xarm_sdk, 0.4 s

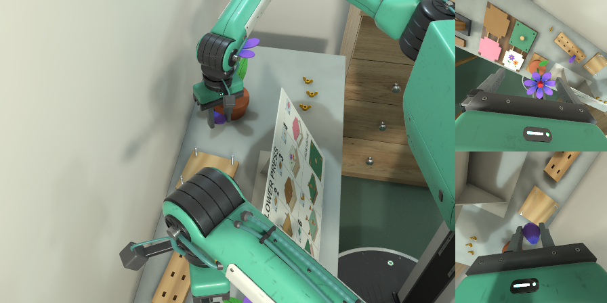R 525 -294 242, -1 2 -100, 94 34 0, 34. L 600 242 463, 0 0 -100, 0 -100 0, 110. Base. Camera 614 553 1143, -8 -63 -77, -99 13 0
right.set_servo_cartesian([525.2, -293.9, 242.5, -180.0, -1.5, 109.9])
right.set_gripper_position(266)
left.set_servo_cartesian([600.0, 242.4, 463.3, 180.0, 0.1, 0.0])
left.set_gripper_position(850)
base.move(0.0, 0.0, 0.0)

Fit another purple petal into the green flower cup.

right.set_servo_cartesian([495.0, -410.9, 293.6, -180.0, -2.0, 94.2])
right.set_gripper_position(189)
left.set_servo_cartesian([600.0, 242.0, 463.2, 180.0, 0.2, 0.0])
base.move(0.0, -0.1, 0.0)
